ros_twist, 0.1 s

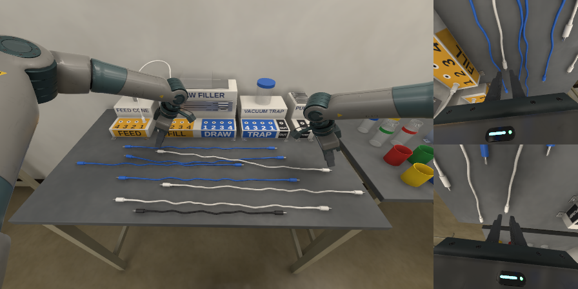R 588 -423 65, -4 -49 -87, 100 -8 0, 22. L 680 255 65, 3 42 -91, -100 8 0, 22. Base. Camera 139 -1 568, 73 2 -69, 2 -100 0

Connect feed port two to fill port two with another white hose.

right_twist: {linear: {x: 0.000, y: 0.000, z: 0.000}, angular: {x: 0.00, y: 0.00, z: 0.00}}
right_gripper: {position: 0.022}
left_twist: {linear: {x: 0.002, y: 0.001, z: -0.005}, angular: {x: 0.00, y: 0.00, z: 0.00}}
left_gripper: {position: 0.022}
cmd_vel: {linear: {x: 0.000, y: 0.000}, angular: {z: 0.00}}
